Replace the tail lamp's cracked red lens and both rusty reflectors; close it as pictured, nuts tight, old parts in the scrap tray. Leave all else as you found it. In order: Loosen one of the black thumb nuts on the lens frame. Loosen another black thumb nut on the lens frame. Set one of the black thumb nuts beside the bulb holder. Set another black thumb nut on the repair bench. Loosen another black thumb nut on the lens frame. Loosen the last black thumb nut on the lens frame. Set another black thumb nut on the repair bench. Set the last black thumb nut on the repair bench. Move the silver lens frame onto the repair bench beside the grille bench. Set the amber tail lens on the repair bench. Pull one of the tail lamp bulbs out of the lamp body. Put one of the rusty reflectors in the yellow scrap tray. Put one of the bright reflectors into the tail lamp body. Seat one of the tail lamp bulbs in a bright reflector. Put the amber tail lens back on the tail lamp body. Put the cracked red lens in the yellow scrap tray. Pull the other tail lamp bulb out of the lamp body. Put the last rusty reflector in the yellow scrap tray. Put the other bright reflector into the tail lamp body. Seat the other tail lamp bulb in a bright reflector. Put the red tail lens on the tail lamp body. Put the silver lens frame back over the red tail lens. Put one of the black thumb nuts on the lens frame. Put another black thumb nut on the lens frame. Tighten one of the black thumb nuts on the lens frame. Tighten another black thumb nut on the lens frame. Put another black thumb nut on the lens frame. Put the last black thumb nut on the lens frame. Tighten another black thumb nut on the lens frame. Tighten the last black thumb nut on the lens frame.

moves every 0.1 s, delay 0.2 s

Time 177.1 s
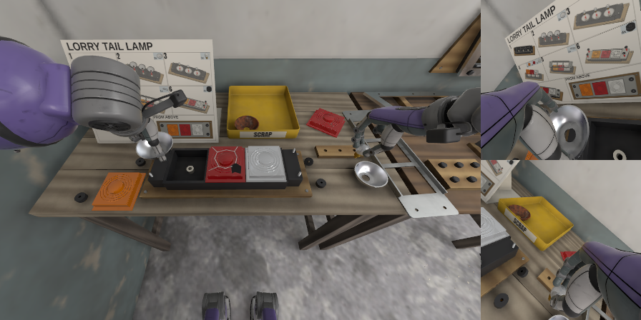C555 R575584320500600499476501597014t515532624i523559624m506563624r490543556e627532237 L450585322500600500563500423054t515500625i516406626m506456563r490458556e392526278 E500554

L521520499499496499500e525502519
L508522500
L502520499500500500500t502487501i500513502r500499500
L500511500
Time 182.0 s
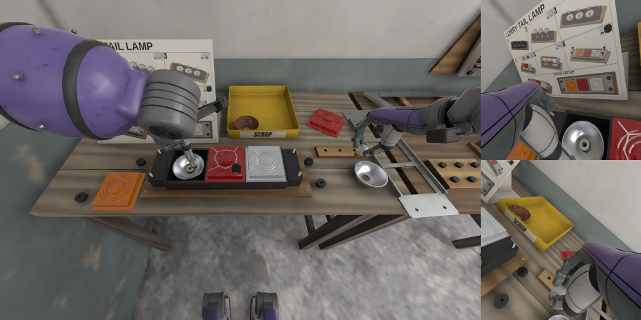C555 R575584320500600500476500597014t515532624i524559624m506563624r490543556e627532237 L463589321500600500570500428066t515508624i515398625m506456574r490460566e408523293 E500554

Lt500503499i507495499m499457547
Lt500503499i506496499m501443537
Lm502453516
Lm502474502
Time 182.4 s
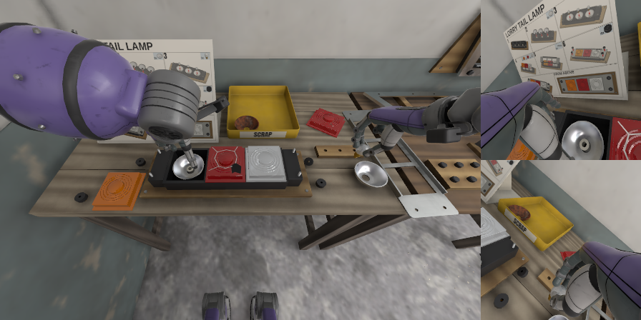C555 R575584320500600500476500597014t515532624i524559624m506563624r490543556e627532237 L463589321500600500570500428081t515510623i522395625m504432618r490460566e408523293 E500554

hold
hold
hold
R486500500500498500500 L488500497500499500500t500490501i500505501m500506500
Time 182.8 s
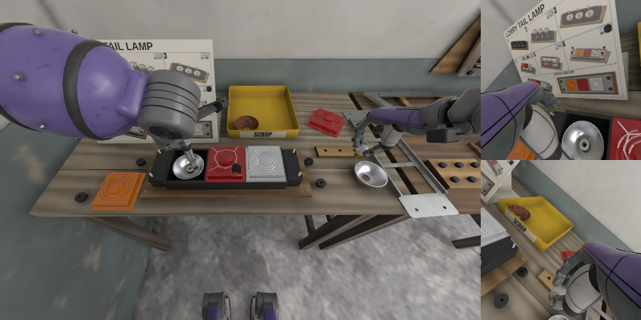C555 R575584320500600500476500597014t515532624i524559624m506563624r490543556e627532237 L463589321500600500570500428095t515512623i524394624m507394625r490460566e408523293 E500554

R471500501500497500500 L473500493500498500500t500484501i500511501m500511500
R458500501500495500500 L460500489500498500500t500485501i500512501m500512500
R451500501500494501500 L454501487500498500500t500488500i500512500m500512500
R448500501500493501500 L452500486500497500500i500511500m500512500e460502455
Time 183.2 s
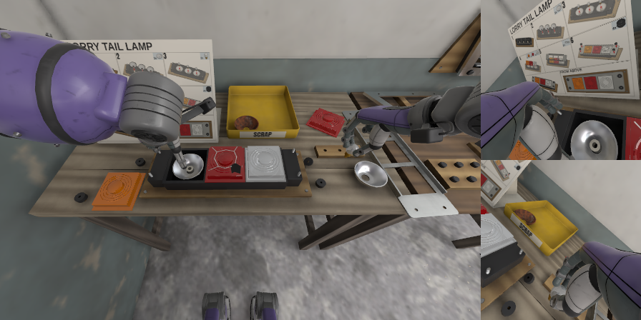C555 R567584320500600500473500596014t515532624i524559624m506563624r490543556e627532242 L455589319500600500571500429082t515500624i524403626m507402625r490460566e403523289 E500554

R448500500500493501500 L451500486t500497500i500505500m500507500e463504449
R448500501500493501500 L452500486500498500500t500492500m500501500r500500499e468507446
R448500501500493501500 L452501486500497500500t500497500i500501500m500502500r499500500
R448500501500494501500e472498547 L453504487500497501500t500499500i500501500m500502500r500500501
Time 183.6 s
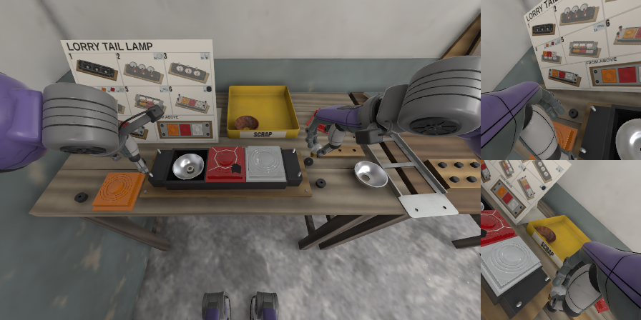C555 R544584320499600499463500593014t515532624i524559624m506563624r490543556e622532260 L434589313500600500573500432062t515492624i524414626m506414625r490460566e386525270 E500554

R448500501500494501500e469497545 L458508488500498501500t500495500i500504500m500506500r500500499
R449500501500493500500e465499542 L474516492t500501500m500503500r501500500
R449500501500493501500e461500539 L490521497500499500500t500495500i500502500
R448501501500493501500 L498516500t500503500i500501500r500500501
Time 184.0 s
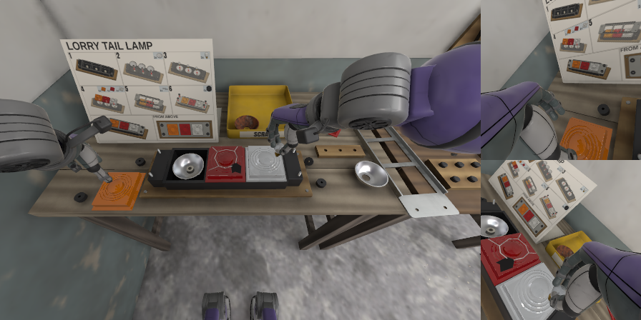C555 R524584321498600499456500590014t515532624i524559624m506563624r490543556e610531280 L417590307500600500575500434057t515488624i524415626m506416626r490460566e376531245 E500554

R450501501500493501500 Lt500502500
R448500500500493501500 L500500500
R449500500500494501500t504530487i497488495
R448500501500494501500
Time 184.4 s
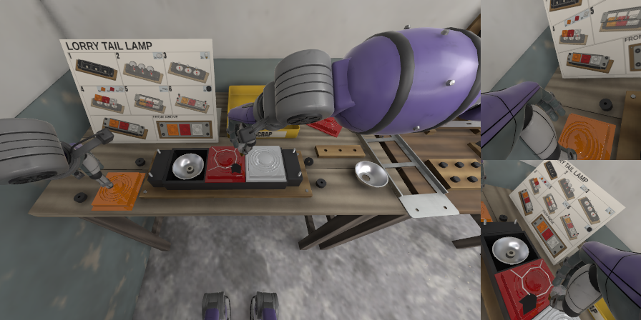C555 R499584321497600498445500584014t515532624i524559624m506563624r490543556e592532296 L414596307500600500576500435055t515488624i524417626m506418626r490460566e376532243 E500554

R449500501500493501500
R450501501500493501500
R453504500500494501500
R467512500500496501500
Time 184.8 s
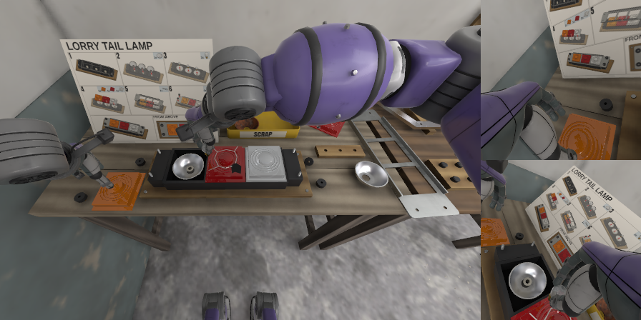C555 R476584321497600497437500578015t515532624i523559624m506563624r490543556e572533305 L414596307500600500576500435055t515488624i524417626m506418626r490460566e376532243 E500554

R480520501501497501500
R491524501
R497522500
R500513500
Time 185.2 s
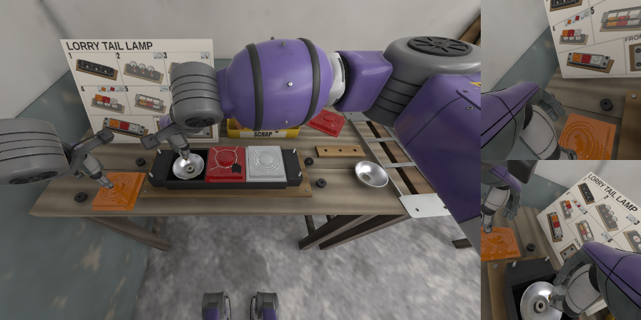C555 R463590321497600497433500574015t516532624i523559624m506563624r490543556e558536308 L414596307500600500576500435055t515488624i524417626m506418626r490460566e376532243 E500554

hold
hold
hold
R501508501498500498500 L500509500
R501514502497500497500 L500518499
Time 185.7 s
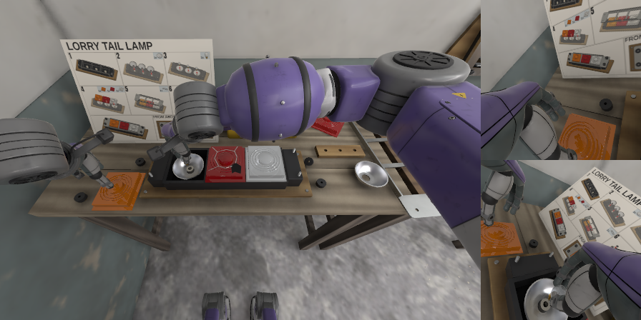C555 R463595321496600498433499574015t516532624i523559624m506563624r490543556e557540308 L414596307500600500576500435055t515488624i524417626m506418626r490460566e376532243 E500554

R500515502498500497500 L500522499
R500512501499500498500 L500520499
R500509500 L500518499
R501511500 L500516500
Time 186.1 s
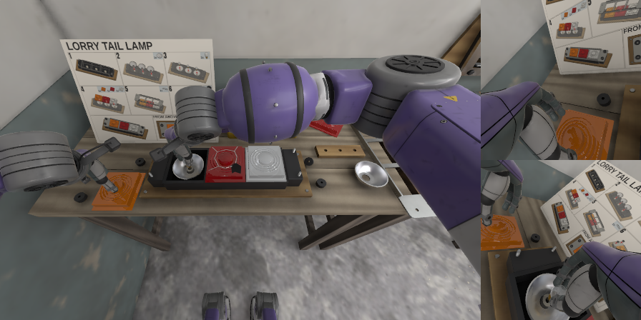C555 R463600322500600495433504574015t516532624i523559624m506563624r490543556e556542308 L414603306500600500576500435055t515488624i524417626m506418626r490460566e376533245 E500554

R501511501t502531487 L500509501
Rt503533485i499489496m499487495
Lm500499500
hold
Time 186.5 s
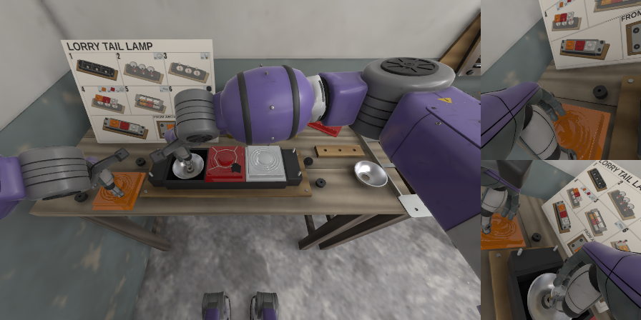C554 R463600322500600495433504574015t516531624i523559623m506562623r490543556e555542308 L414608307500600500576500435055t515488624i524417626m506418625r490460566e377534248 E500554

Li500501500
R502507501
R502504501
R501501501
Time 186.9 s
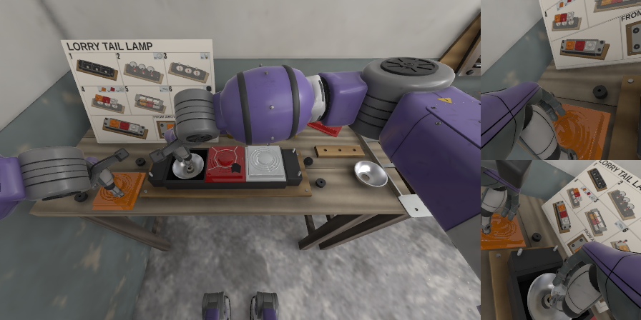C554 R463600322500600495433504574014t516532624i524559624m505563623r490543556e555542308 L414608307500600500576500435055t515488624i524417626m506418625r490460566e376534247 E500554

R501498500
R500498498 Lm500499501
R499498497 Lt501500500m500498501
R499498498t503530486i497487495m501484493
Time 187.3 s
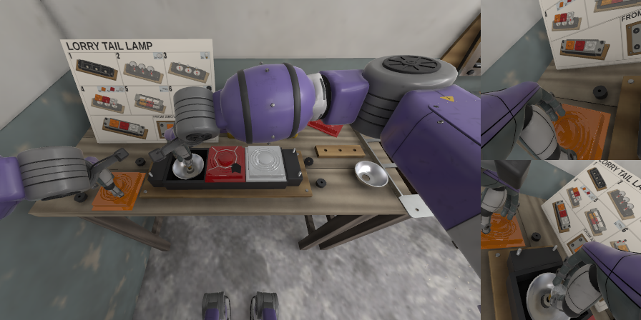C555 R463600322500600494433504574014t516533623i524560624m505563624r490543556e555542308 L414608306500600500576500435055t515489624i524418625m506418625r490460566e377534247 E500554

hold
hold
Li500500499
hold
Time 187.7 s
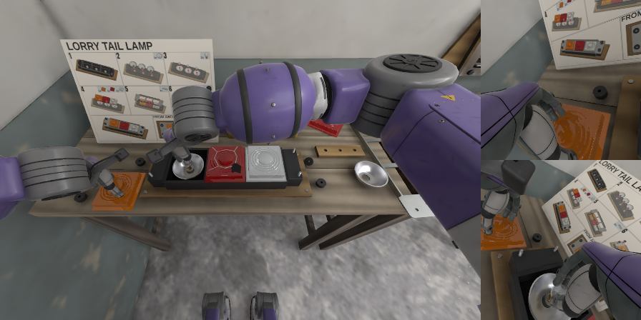C555 R463599321500600494433504574014t516533623i523560624m507564625r490543556e555541308 L414608306500600500576501435055t515489624i524418626m506418625r490460566e377534247 E500554

R500501500503500500500
R501501499507500501500 Li500499500
R501501498507500501500 Lt501499500
R501501499505500501500 Li500500501
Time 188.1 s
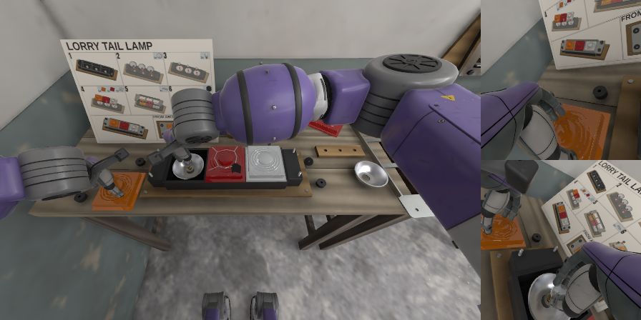C555 R463599321500600498433502574014t516533623i523560624m507564625r490543556e555541308 L414608306500600500576501435055t515489624i524418625m506418625r490460566e377534247 E500554

R500502500 Lm500497501
R500504500501500500500
R499504500t504530486m498483491
R499504500 Lm501497501
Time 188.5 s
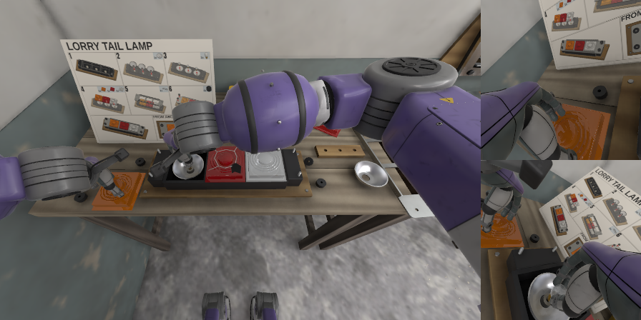C555 R463600321499600504433496574014t516533623i523560624m507564625r490543556e556542308 L414608306500600500576501435055t515489624i524418625m506418625r490460566e377534247 E500554

hold
hold
hold
Lt500494500i500505500m500505500
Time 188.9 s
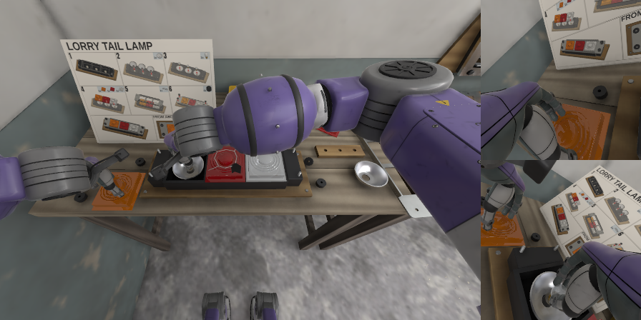C554 R463601320499600504433496574014t517533623i523560624m505563624r490543556e555543308 L414608306500600500576501435055t515489624i524418626m506418625r490460566e377534247 E500554

Lt500489500i500511500m500511500
Lt500488500i500512500m500512500
Lt500489500i500513500m500512500
Lt500490500i500506500m500505500
Lt500501500m500501500
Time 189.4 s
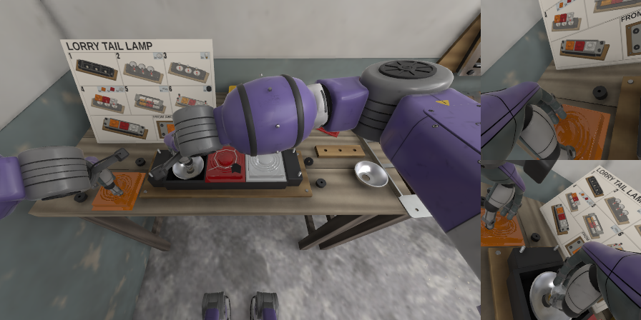C555 R463601320499600504433496574014t517533623i523560624m505563624r490543556e555543308 L414608307500600500576501435044t515483624i524424626m506425625r490460566e377534247 E500554

Rt502529487m500484492 Lt500493498i499504498m500503498r500500499
Lt501486496i499508497m500507497r500500497
Lt502479495i499510498m499509497
Lr500500497
Li499510498m499510497r500500497
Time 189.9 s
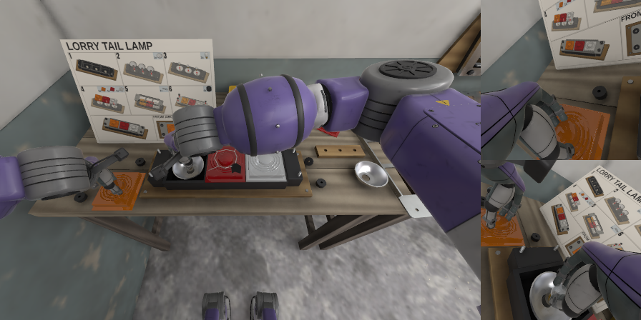C555 R463601320499600504433496574014t517533623i523560624m505563624r490543556e555543307 L414608306500600500576500435033t515479624i524431625m507431625r490460564e377534247 E500554

Lt502480495r500500497
Lm500509497r500500497
hold
Lr500499497
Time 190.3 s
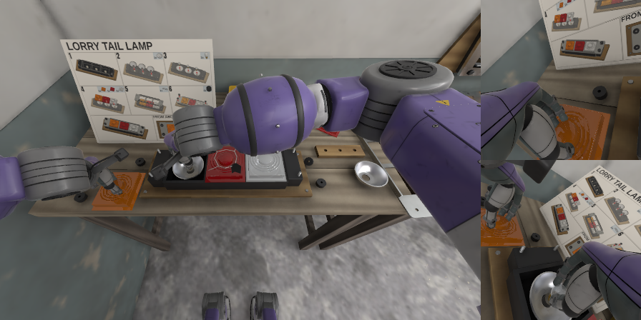C555 R463601320499600504433496574014t517533623i523560624m505563624r490543556e555543308 L414608307500600501576500435032t515479624i524431625m506432625r490460561e377534247 E500554

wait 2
Lr500499498
L500500500
L500497500
Rt501529487i499487495 L500489500
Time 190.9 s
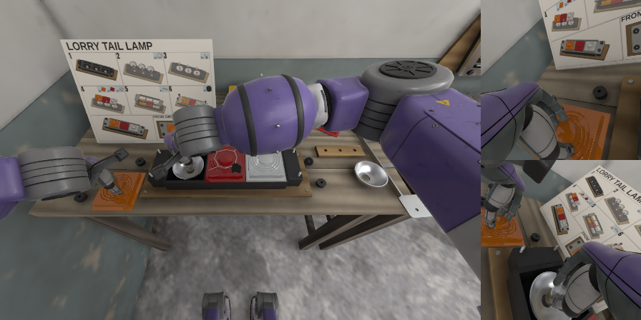C555 R463601320499600504433496574014t517533623i523560624m505563624r490543556e555543308 L414608307500600501576500435032t515479624i524431625m506431625r490459557e377534247 E500554

L500478500
L500475500
Rt501529488i497489496m501483491 L500477500
L500483500
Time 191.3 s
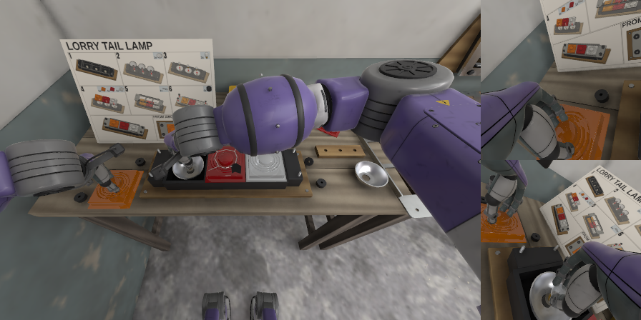C555 R463601320499600504433496574013t516533623i524559624m505564624r490543556e555543307 L414603306500600500576500435032t515479624i524431625m506431625r490458556e376534245 E500554

hold
hold
hold
hold
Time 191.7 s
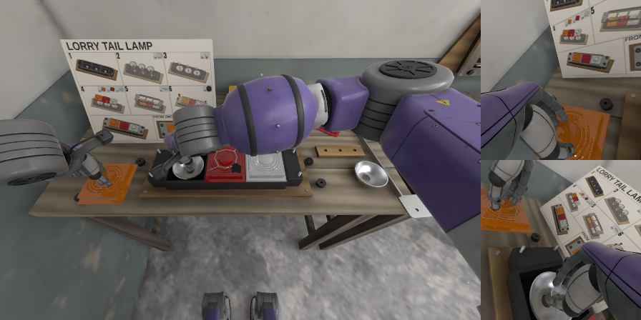C555 R463601320499600504433496574014t516533624i524559624m506564625r490543556e555543307 L414596306500600500576500435032t515479624i524431625m506431625r490458556e376533243 E500554

R500502500 L500487500
R500505500 L498474501
R500506500 L489471507500503500500
R500506501t503529487i498490496m499481490 L478476514500505500500
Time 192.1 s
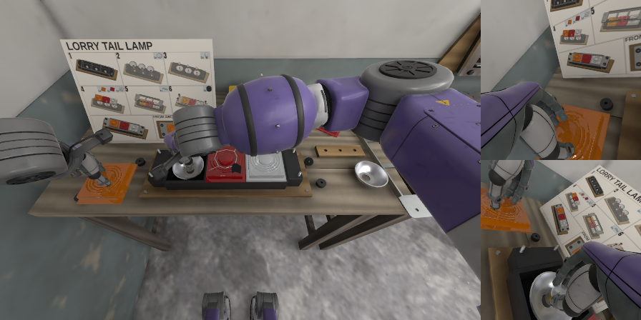C555 R463601320499600504433496574014t515533624i524559624m507564625r490543556e555543307 L414594306500600500576500435032t515479624i524431625m506431625r490458556e376532242 E500554

R500507501 L469485520500507500500
R501508501 L464494523500509500500
R501509500 L468499520500508500500
R501510500 L476500515501505500500
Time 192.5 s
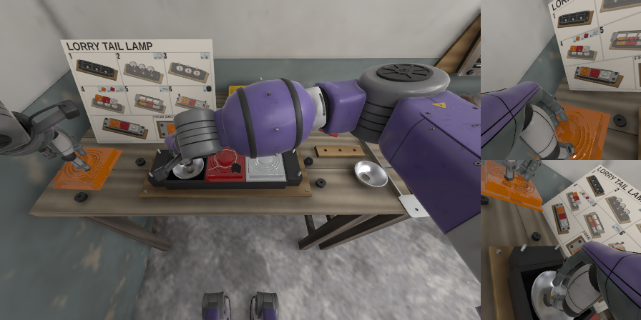C554 R463602321499600505433495574014t515533624i524559624m507564624r490543556e555544308 L406584312500600500571500430032t515479624i524431625m506431625r490458556e375532236 E500554

R501510501 L488500508
L496500503
Rt504532486i497490496m498485494
hold
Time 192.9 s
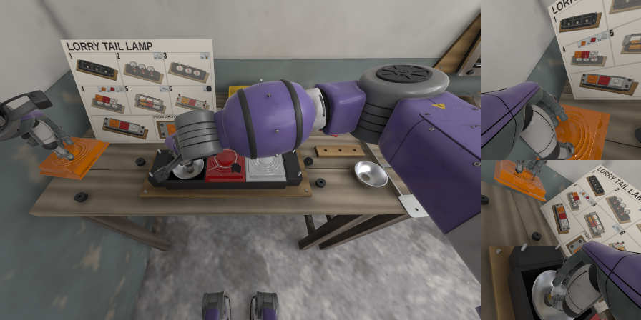C554 R463603321498600505433495574014t515532624i524558623m507564624r490543556e555544308 L396584318500600500565500424032t515479624i524431625m506431625r490458556e375533232 E500554

hold
hold
L499501502t501480495i498511497r500499500
L499502503
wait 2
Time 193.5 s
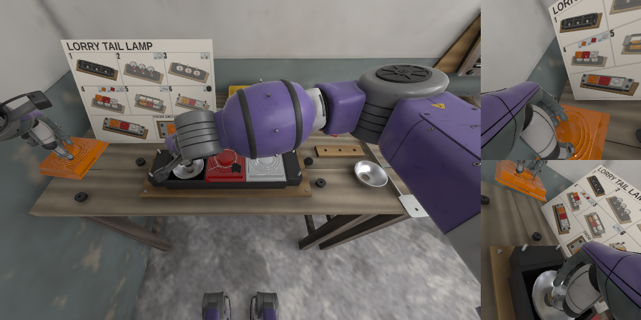C554 R463603321498600505433495574013t515533624i523559623m505564624r490543556e555544308 L395584318500600500565500424032t515479624i524431625m506431625r490458556e374533233 E500554

L500500501
hold
R501508502
R501505502
R501502502
R501500502
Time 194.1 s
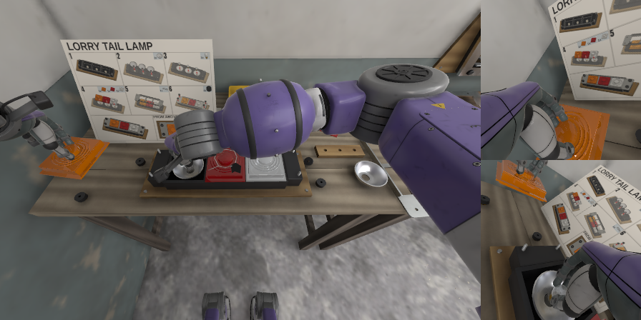C554 R463603321498600505433495574013t515533624i523559623m505564624r490543556e555544308 L395584318500600500565500424032t515479624i524431625m506431625r490457556e375533233 E500554

R501498502
R501498502
R501497502
hold
hold
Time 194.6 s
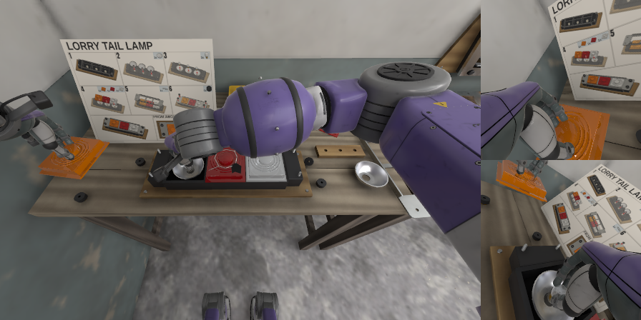C555 R463602320499600504433496574013t515534623i523560624m505564625r490543556e555544307 L396584318500600500565500424032t515479624i524431625m506431625r490457556e375533232 E500554

R500499502t502516495i499494498m500491497
Rt499500500i500499500m500499500
Rt500499500i500501500m500501500
Rt500499500i500502500m500502500
R501499501t500500499i500503500m500503500
R501498501t500499499i500503500m500503500
R500496500t500490500i500511501m500508500r500498504 Lt500480495
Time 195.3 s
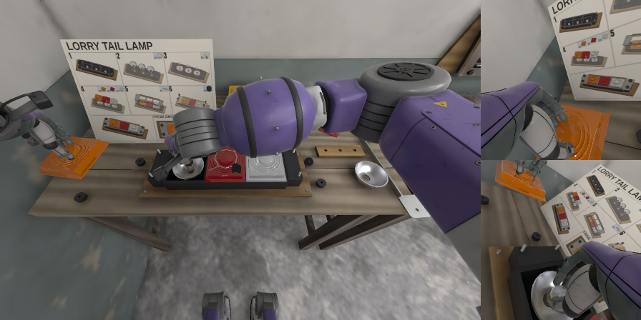C555 R463602320499600504433496574019t515530624i523561624m505566625r490543556e555544307 L395584318500600500565500424032t515479624i524431625m506431625r490457556e375533232 E500554

R500491500t500488500m501507500r500499505
R500480499t500492501i500507501m501504500r500499505e500483502
R502470499r500499506e502478502
R511464499500501500500i500501500
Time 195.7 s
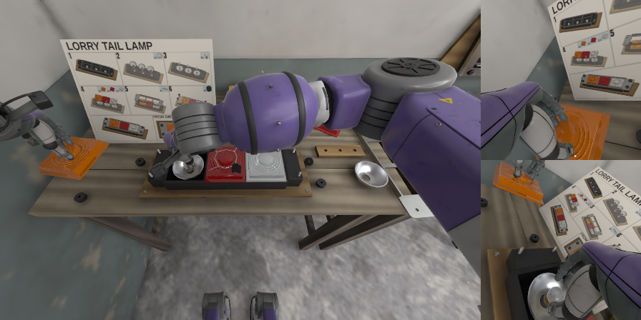C555 R464599321499600505433496574037t515521624i523572625m506574625r490542560e556542307 L395584318500600500565500424032t514479624i524431625m506431625r490457556e375533232 E500554

R524468500499503500500t500501500r500499504
R539480500499505500500
R550493499499506500500
R554500499498506499500
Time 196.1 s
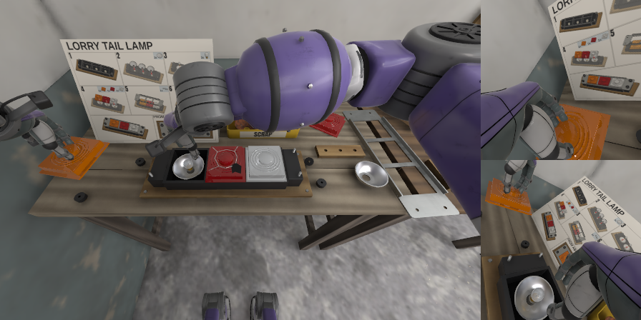C555 R471585320499600504435496576038t515520625i523573625m506574625r490540565e561533308 L396584318500600500565500424032t514479624i524431625m506431625r490457556e375533232 E500554

R554500499498506499500
R555500499499506499500
R554500499499506499500
R555501499498507500500
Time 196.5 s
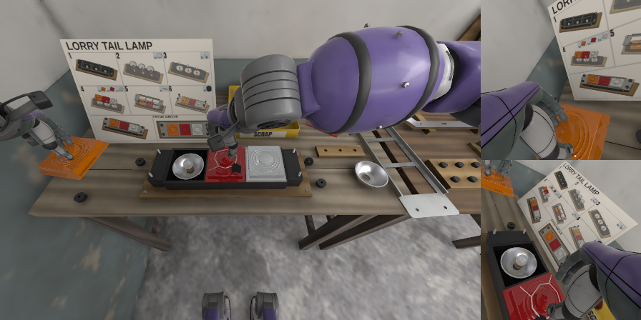C555 R491584320499600503442497581038t515520624i523573625m506574625r490540566e582532301 L395584318500600500565500424032t514479624i524431625m506431625r490457556e375533232 E500554

R554500499498507500500e545497463 Lt502480495m501509497
R554500499499506499500e540496460
R552500499499506499500e537497458
R543500499499505500500
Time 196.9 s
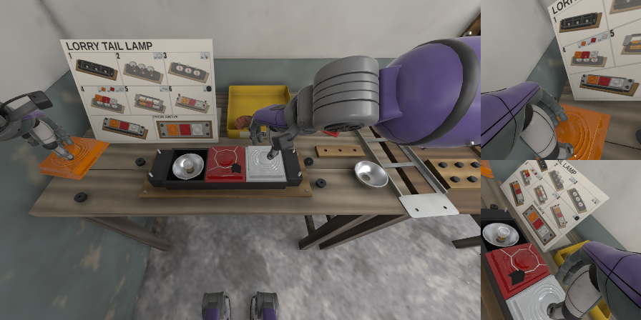C555 R518584320499600501451498587038t515520624i523573625m506574625r490540566e603532287 L395584318500600500565500424032t514479624i524431625m507431625r490457556e375533232 E500554

R532500499499504500500
R516500500
hold
R500500501 Lt503480495m499509497
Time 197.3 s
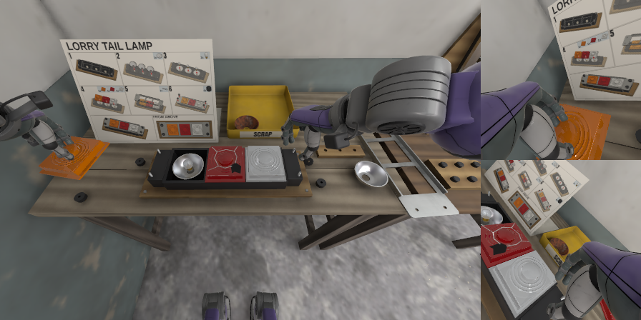C555 R534584319499600501457499590038t515520624i523573625m506574625r490540566e616531271 L395584318500600500565500424032t514479624i524431625m507431625r490457556e375533232 E500554

hold
L502500500
L512500501
L525500501500499500500
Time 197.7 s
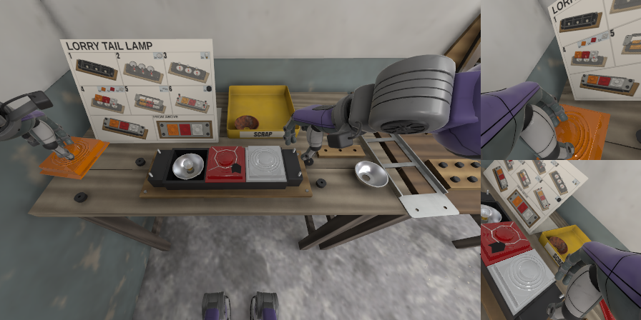C555 R535584319500600500457500590038t515520624i523573625m506574625r490540566e617531270 L396584318500600500565500424032t515479624i524431625m507431625r490457556e375533232 E500554

L537500502500498500500
L544500502500497500500e506487539
L548500502500497500500e510483546
L548500503500497500500
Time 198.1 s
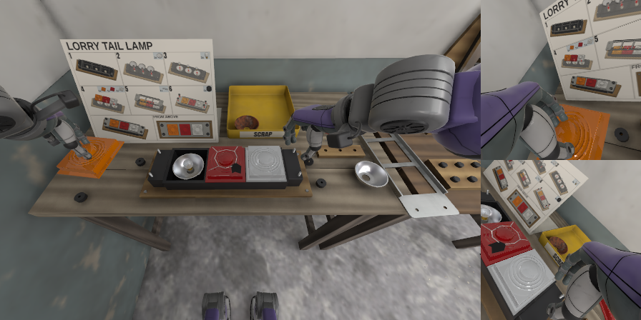C555 R535584320500600500457500590038t515520624i523573625m506574625r490540566e617531270 L408584319500600501567500426032t515479624i524431625m506431625r490457556e375532240 E500554

L547501502499497500500
L548500502499497500500
L549500502500497500500e531488552
L548500503500497500500e535489549
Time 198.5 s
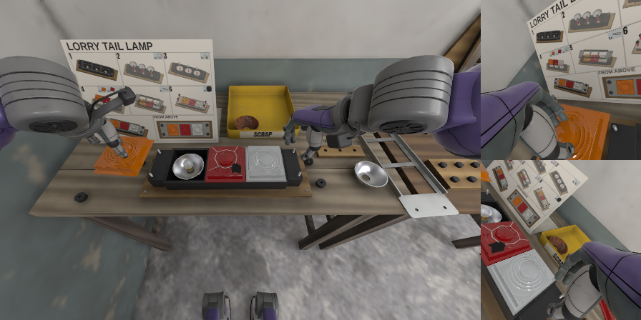C555 R535584320500600500457500590038t515520624i523573625m506574625r490540566e617531270 L426584320500600501570501429032t515479624i524431625m506431625r490457556e381525260 E500554

L547500503500497500500e537492545
L547501502500497499500e540496541
L543503502500497499500e541495535
L538507501e538492528
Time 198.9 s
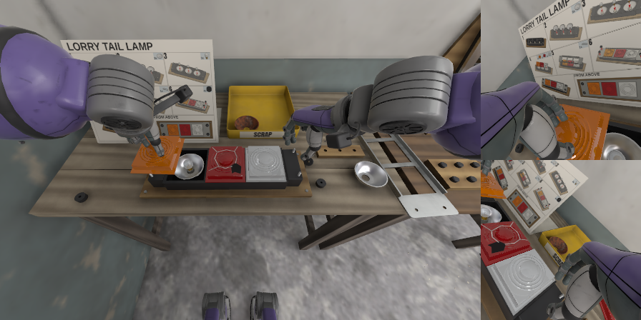C555 R535584320500600500457500590038t515520624i523573625m506574625r490540566e617531270 L450585321499600501574501432032t515479624i524431625m506431625r490457556e396521282 E500554

L523513501500499500500e527497518
L509517500e512505509
L501512500
hold
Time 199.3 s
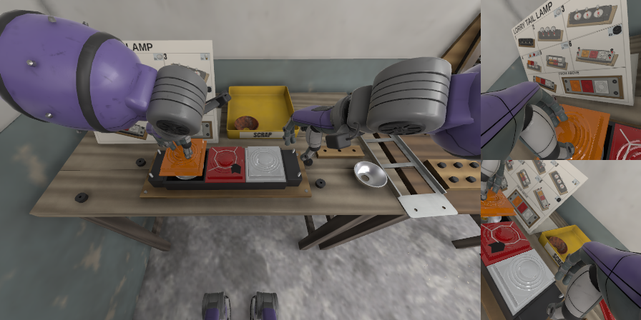C554 R535584320500600500457500590038t515520624i523573625m506574625r490540566e616531270 L463588322499600501576501434032t515479624i524431625m506431625r490457556e411519294 E500554

hold
hold
hold
hold
L500499499
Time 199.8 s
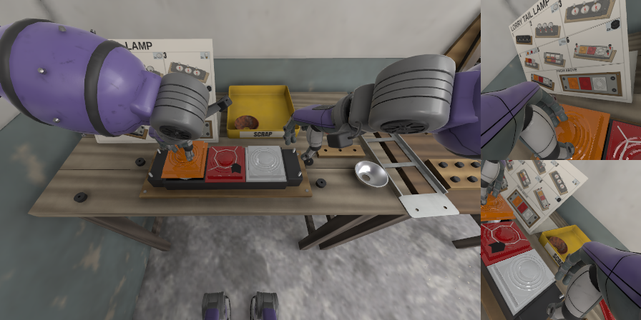C555 R535584319500600500457500590038t515520624i523573625m506574625r490540566e617531270 L463590322500600501576501435032t515479624i524431625m506431625r490457556e412520295 E500554

hold
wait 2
L500505499502499498500
L499509499504499496500
L499510499503500496500
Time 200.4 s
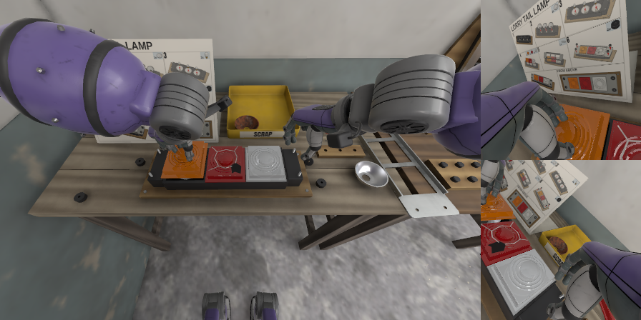C555 R535584319500600500457500590038t515520624i523573625m506574625r490540566e617531270 L463590322500600501576501435032t515479624i524431625m506431625r490457556e412520295 E500554

L499508499
L498504498
L498501498
L498501498500500501500
